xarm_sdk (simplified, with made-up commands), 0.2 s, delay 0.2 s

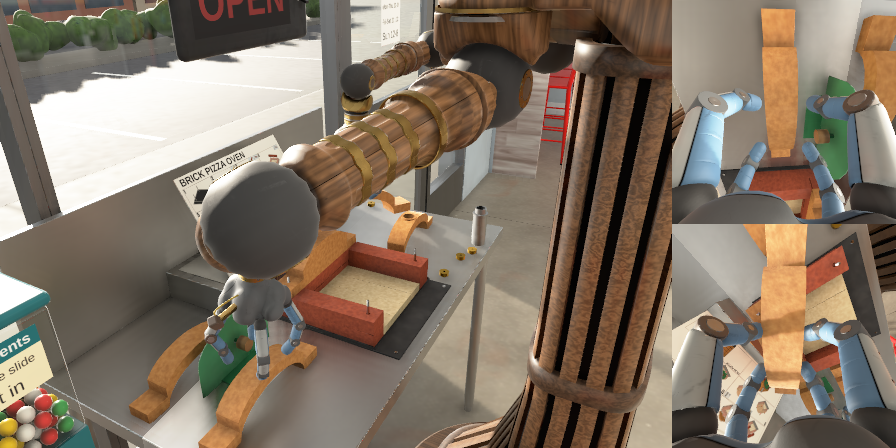R 496 -91 270, 6 -1 -100, -23 97 -2, 74, tips 0 -50 178, 45 1 178, 3 44 178, -47 -2 178. L 443 406 124, 8 0 -100, 69 72 6, 92, tips 0 56 179, 56 0 179, 0 -56 179, -56 0 179. Base. Camera -125 1025 787, 47 -77 -43, -86 -50 -4
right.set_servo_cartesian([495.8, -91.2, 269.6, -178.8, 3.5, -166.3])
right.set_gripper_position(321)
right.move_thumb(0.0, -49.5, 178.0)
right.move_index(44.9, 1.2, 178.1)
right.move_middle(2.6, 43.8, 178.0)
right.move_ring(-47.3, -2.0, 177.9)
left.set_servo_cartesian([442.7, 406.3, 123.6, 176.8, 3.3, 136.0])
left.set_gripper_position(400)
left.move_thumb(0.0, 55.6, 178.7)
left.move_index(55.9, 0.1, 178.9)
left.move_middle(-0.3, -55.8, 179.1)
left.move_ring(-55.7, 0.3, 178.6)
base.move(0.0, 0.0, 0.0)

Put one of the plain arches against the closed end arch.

right.set_servo_cartesian([488.4, -46.5, 274.9, -177.7, 4.4, -149.6])
right.set_gripper_position(254)
right.move_thumb(0.0, -35.3, 173.0)
right.move_index(25.8, -12.0, 170.2)
right.move_middle(-11.4, 25.7, 170.0)
right.move_ring(-26.3, 9.9, 169.9)
left.set_servo_cartesian([442.6, 406.1, 123.5, 176.8, 3.3, 136.0])
left.set_gripper_position(397)
left.move_index(55.9, -0.5, 179.1)
left.move_middle(-0.3, -55.8, 179.2)
left.move_ring(-55.6, 0.2, 178.7)
